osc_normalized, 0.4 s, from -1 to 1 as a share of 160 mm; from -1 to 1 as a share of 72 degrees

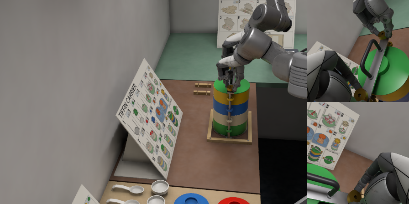R 557 -78 243, 0 2 -100, 94 -33 -1, 9, tips 16 32 134, 16 69 135, 7 47 70, -11 45 61. L 559 87 242, 0 2 -100, -73 68 1, 10, tips 15 -32 134, 17 -68 135, 7 -48 68, -11 -45 61. Base. Camera 539 1320 950, 21 -82 -53, -98 -20 -7

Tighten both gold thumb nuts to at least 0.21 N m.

[-0.002, 0.001, 0.003, -0.002, -0.002, -0.381, 1.00, 0.000, 0.000, 0.000, 0.000, 0.000, 0.000, 0.000, 0.007, -0.006, 0.000, 0.006, -0.005, 0.006, 0.002, 0.000, -0.003, 0.000, -0.344, 1.00, -0.002, -0.006, -0.002, 0.002, 0.007, -0.004, 0.000, 0.000, 0.000, 0.000, 0.000, 0.000, 0.000, -0.001, -0.001]
